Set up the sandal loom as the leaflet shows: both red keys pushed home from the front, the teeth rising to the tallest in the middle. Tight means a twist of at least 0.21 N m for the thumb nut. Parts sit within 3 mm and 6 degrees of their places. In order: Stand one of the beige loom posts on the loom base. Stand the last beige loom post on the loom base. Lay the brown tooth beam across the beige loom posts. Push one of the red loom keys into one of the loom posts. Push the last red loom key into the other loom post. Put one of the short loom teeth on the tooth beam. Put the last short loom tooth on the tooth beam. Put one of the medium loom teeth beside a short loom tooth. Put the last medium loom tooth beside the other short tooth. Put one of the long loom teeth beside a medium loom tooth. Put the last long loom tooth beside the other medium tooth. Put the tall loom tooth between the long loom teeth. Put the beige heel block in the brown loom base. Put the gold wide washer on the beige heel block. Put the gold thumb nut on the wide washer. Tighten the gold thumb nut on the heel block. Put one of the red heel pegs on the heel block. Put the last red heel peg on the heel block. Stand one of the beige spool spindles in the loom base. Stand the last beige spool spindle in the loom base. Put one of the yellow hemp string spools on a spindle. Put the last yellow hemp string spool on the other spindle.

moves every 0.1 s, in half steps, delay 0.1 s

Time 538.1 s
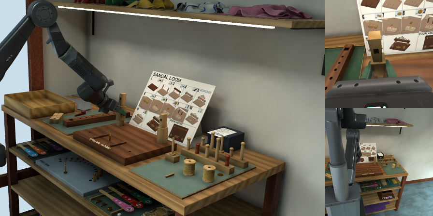C515 R460632711560558556568500427034e384518650

R503498502
R505498504
R502498504
R500498503
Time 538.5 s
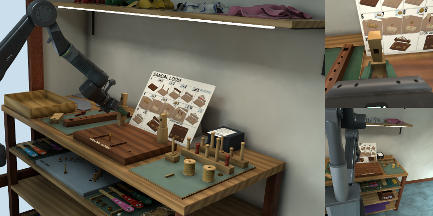C515 R461633711559559555568501427034e384518651

hold
hold
hold
R497498500501500498500
R497498500502500497500
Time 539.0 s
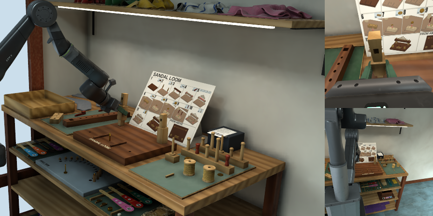C515 R461633712559559555568500427034e384518651

R493500500506500495500
R492502497508500493500
R491504496509500492500
R491504496510500490500
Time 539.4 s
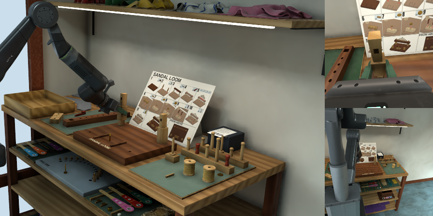C515 R461632712562554557568500426034e386519649

R494506495
R494506498504498498500
R496506499
R496508499500500500500
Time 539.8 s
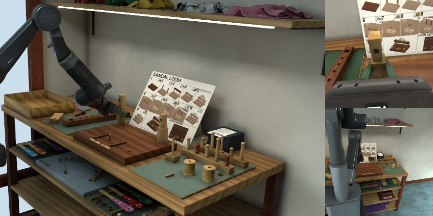C515 R460634711564548560568500427034e390522648

R496508499
R496508499
R496510499
R496510499
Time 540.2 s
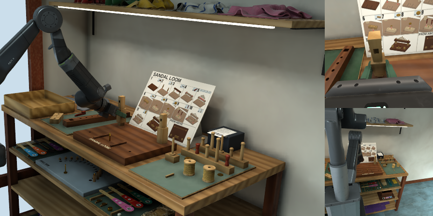C515 R460635711564548560568500427034e391523648

R496512499
R496512499
R496510499
R496510499
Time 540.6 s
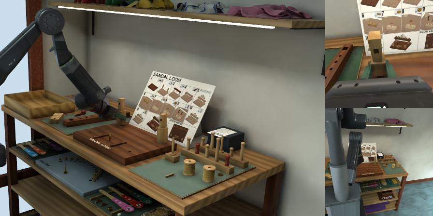C515 R460638711564548560568500427034e392525648

R496508499
hold
hold
hold
hold
hold
hold
hold
R497498500500500500500
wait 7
R497498500500500500519
hold
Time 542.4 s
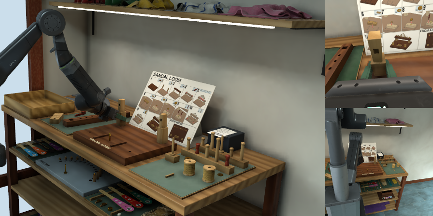C515 R460639711564548560568500427034e393526649

hold
hold
R498498499
R490494490
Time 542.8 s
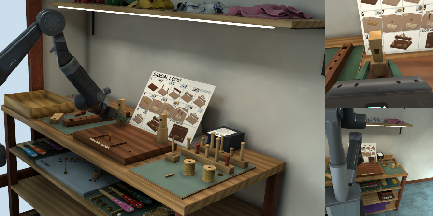C515 R460639711564548560568500427053e393526649

R474486478
R462474467499500502500
R459464464500500500520
R464446471500500500500
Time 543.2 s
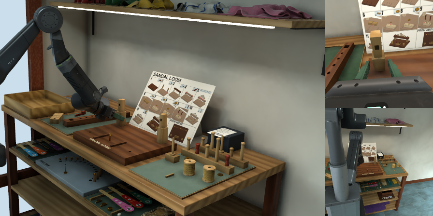C515 R456636707564549559568500427053e390522646

R476422479
R485402486
R489394492
R492404497
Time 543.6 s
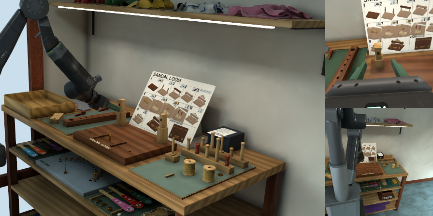C515 R450621702564549560568501427073e378509640

R495424496
R497446498
R497462498
R498480499
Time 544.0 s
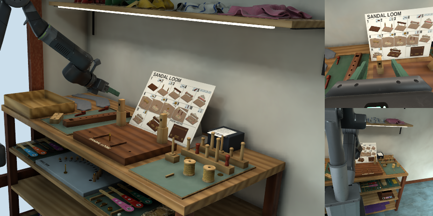C515 R449604701564549560568501427073e364500637

R498490499
hold
hold
hold
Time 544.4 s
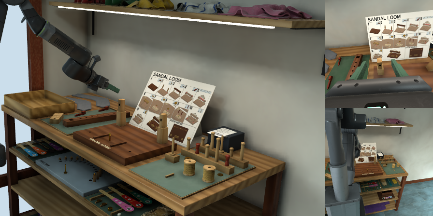C515 R449602701564549559568500427073e361499636

B504498500
B516494500
B531489499
B544485499
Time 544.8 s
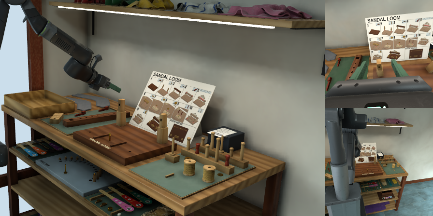C515 R453601702564548559568500427073e364499637

B551482499
B552481499
R500500500 B547482499
B538486499
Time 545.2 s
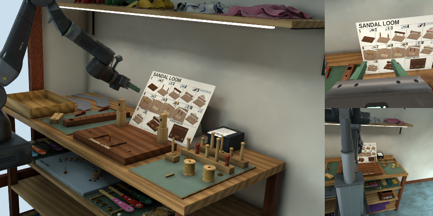C515 R475602711564549559568501426073e384499646

B525491500
hold
hold
hold
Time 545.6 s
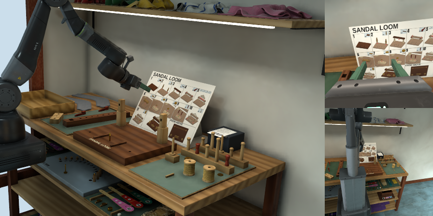C515 R484602714564549559568501426073e395499650

hold
hold
hold
hold
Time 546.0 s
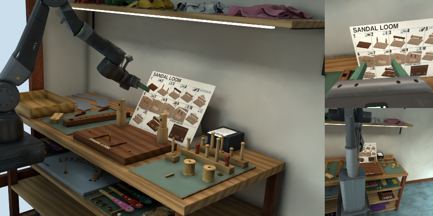C515 R483602714564549559568501426073e395499650

R494498501502498501500
R476504512505492506500
R454512528509482514500
R429518542510472527500
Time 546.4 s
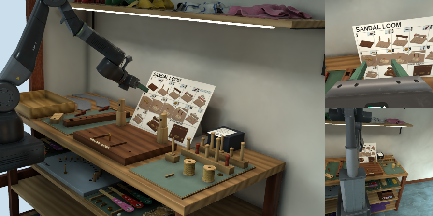C515 R480603716560549563570505429073e395499650

R414524548507464540500
R412526547498464549500
R417528541489468552500
R419526535476474552500
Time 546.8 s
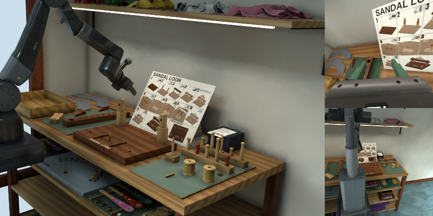C515 R463608726526561575580530448073e394499654

R423526530466482549500
R427526528454490541500
R429526525448496533500
R429524525443504522500
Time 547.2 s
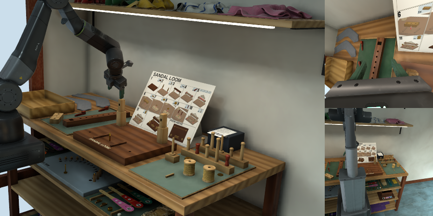C515 R447614732494583556574541447073e392501663

R432528524440510513500
R434534525443516500500
R436538525446518489500
R447538520458516486500
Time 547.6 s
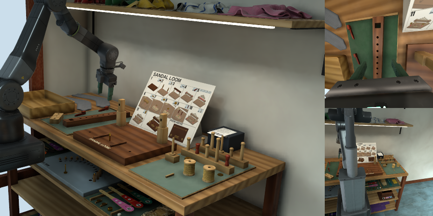C515 R433621738491598517567519428073e386504676

R465536514474512488500
R484530505489508492500
R492524501495504496500
hold
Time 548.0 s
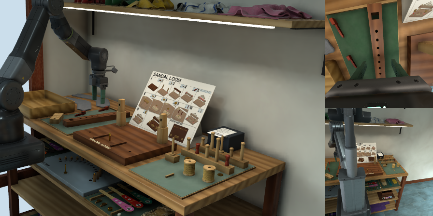C515 R426628741500600500561500421073e381509687

hold
R500498497
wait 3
R500500497
R501500496
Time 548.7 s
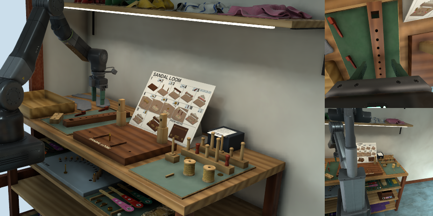C515 R426629741500600500561500421073e381509688

hold
hold
hold
R498520499
R498544499
